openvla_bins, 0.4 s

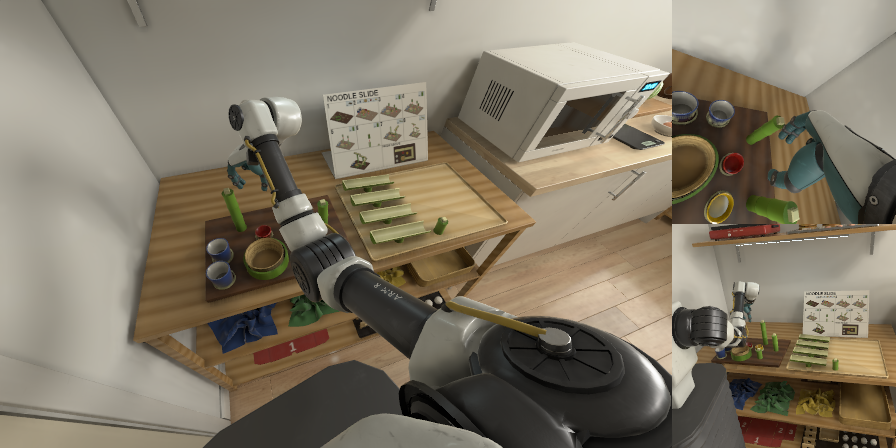R -222 -104 682, -1 61 79, -97 -19 13, 50, tips 15 14 124, 23 79 126, 7 80 125, -10 40 66, -21 39 60. Base. Head -29 47. Camera 1450, 2 -66 -75

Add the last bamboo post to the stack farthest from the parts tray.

200 137 140 126 127 127 132 128 128 128 128 128 128 128 128 128 128 128 128 128 128 128 128 128 128 128 128
